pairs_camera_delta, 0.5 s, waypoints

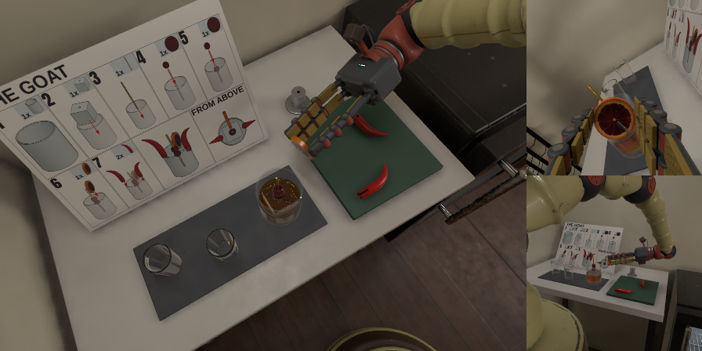R 79 -64 558, -69 72 -1, -44 -41 80, 50. Camera 610, -7 -41 -91

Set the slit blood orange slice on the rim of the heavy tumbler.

position x=-49 y=+0 z=-11 rotation rx=-15.5 ry=+3.5 rz=+14.7 grip=-3
